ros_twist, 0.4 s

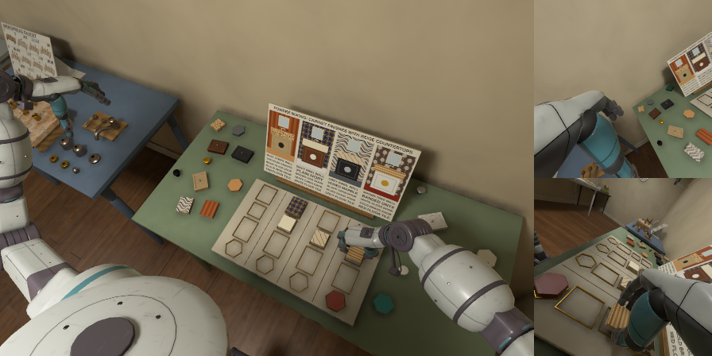R 558 -154 69, 1 0 -100, 0 100 0, 44, tips 21 25 153, 34 89 155, 9 89 155. L 439 673 483, 0 0 -100, -100 0 0, 119, tips 21 14 152, 34 -129 154, 9 -130 154. Base. Camera 160 -197 1143, 41 35 -84, 49 -86 -13

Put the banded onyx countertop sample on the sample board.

right_twist: {linear: {x: 0.000, y: 0.001, z: -0.012}, angular: {x: 0.00, y: 0.03, z: 0.03}}
right_gripper: {position: 0.029}
right_thumb: {thumb_x: 0.000, thumb_y: 0.000, thumb_z: 0.000}
right_index: {index_x: 0.000, index_y: 0.000, index_z: 0.000}
right_middle: {middle_x: 0.000, middle_y: 0.000, middle_z: 0.000}
left_twist: {linear: {x: 0.000, y: 0.000, z: 0.000}, angular: {x: 0.00, y: 0.00, z: 0.00}}
left_gripper: {position: 0.119}
left_thumb: {thumb_x: 0.000, thumb_y: 0.000, thumb_z: 0.000}
left_index: {index_x: 0.000, index_y: 0.000, index_z: 0.000}
left_middle: {middle_x: 0.000, middle_y: 0.000, middle_z: 0.000}
cmd_vel: {linear: {x: 0.000, y: 0.000}, angular: {z: 0.000}}
